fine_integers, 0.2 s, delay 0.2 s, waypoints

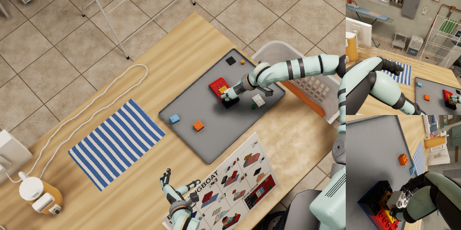R 527 -408 65, 37 -28 -88, 61 80 0, 26, tips 13 20 104, 18 58 105, 3 59 105. L 547 43 362, -15 -84 -53, -98 6 19, 81, tips 13 10 103, 18 -89 104, 3 -90 105. Base. Camera 355 364 1701, 20 -35 -92, -94 -34 -8
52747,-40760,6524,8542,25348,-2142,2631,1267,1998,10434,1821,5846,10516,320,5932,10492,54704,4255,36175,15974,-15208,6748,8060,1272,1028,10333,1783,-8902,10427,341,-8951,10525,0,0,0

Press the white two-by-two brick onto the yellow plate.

52815,-40948,6124,8526,25351,-2125,1175,1474,3929,9853,1755,4539,10214,333,5302,10301,54613,4248,36227,15982,-15235,6723,8060,1269,1025,10334,1784,-8896,10429,341,-8945,10527,9,14,3
